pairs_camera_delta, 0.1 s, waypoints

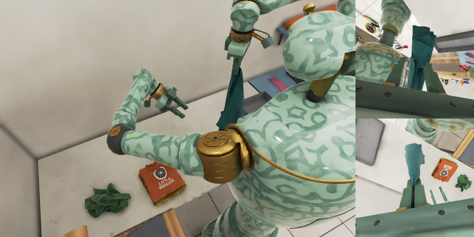R 202 -168 795, 6 66 75, -43 69 -58, 3. L 24 -31 968, 75 57 34, 28 -74 61, 40. Base. Camera 1914, -6 -66 -75

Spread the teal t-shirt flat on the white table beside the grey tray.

R: position x=+0 y=+0 z=+0 rotation rx=+0.0 ry=+0.9 rz=+0.9 grip=-3 | L: position x=-1 y=+0 z=+1 rotation rx=-0.3 ry=-0.3 rz=-0.9 | base forward=+0 left=+0 turn_left=+0.0
